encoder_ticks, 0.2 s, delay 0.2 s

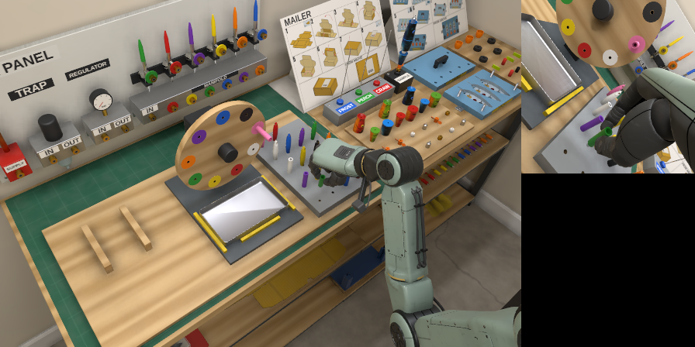R joints 99 19 124 18 -93 -32, 68 -572 913, -11 -32 -94, 47 -85 23, 0, tips 20 42 148, 22 69 150, 8 52 82, -13 48 73. Torso joints 513. Base. Camera 517 27 1732, -28 -61 -74, -92 39 3
3171,2267,3455,2253,995,1685,0,20,42,148,22,69,150,8,52,82,-13,48,73,513,0,0,2048

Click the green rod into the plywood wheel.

3102,2156,3498,2308,1215,1419,0,21,50,146,23,61,147,8,52,77,-13,50,69,513,0,0,2048
